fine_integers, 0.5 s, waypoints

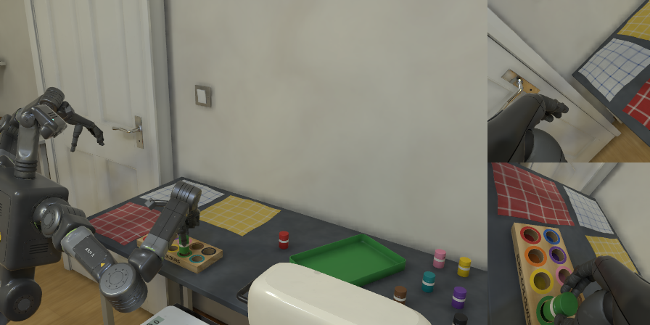R 378 -400 80, 2 -1 -100, 63 77 0, 25, tips 15 26 124, 23 66 125, 5 66 125, -10 43 56, -22 42 51. L 419 201 244, 0 0 -100, -100 10 0, 96, tips 15 12 123, 21 -106 124, 4 -106 125, -13 -107 122, -28 -104 102. Base. Camera -482 -1438 831, 69 63 -35, 67 -74 0
37848,-39995,7963,10519,29418,-36,2484,1490,2616,12397,2318,6633,12475,547,6567,12516,-993,4320,5567,-2180,4158,5069,41939,20115,24408,21074,-23290,35,9600,1506,1198,12309,2108,-10568,12423,400,-10623,12529,-1253,-10688,12155,-2815,-10439,10221,0,0,0

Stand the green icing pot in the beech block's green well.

37793,-40060,6870,10496,29267,-44,995,1535,4228,11987,2231,5964,12288,546,5670,12206,-1006,4347,5553,-2128,4120,5132,41938,20117,24403,21074,-23292,34,9600,1506,1198,12309,2108,-10568,12423,400,-10623,12529,-1253,-10688,12155,-2815,-10439,10221,-1,0,0
